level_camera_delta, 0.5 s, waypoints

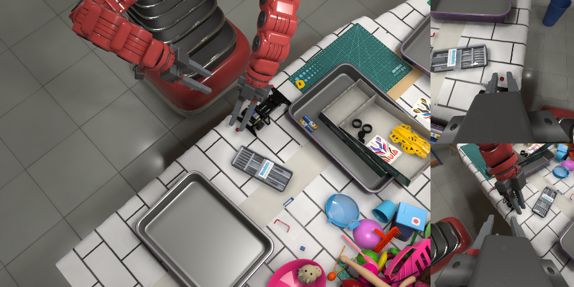R -38 977 563, 67 74 1, 1 0 -100, 38. L 45 1078 489, -33 79 -52, -84 0 54, 19. Camera 1861, -1 93 37, 100 2 0

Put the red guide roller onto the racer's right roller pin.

R500503500 L501518497499501501500
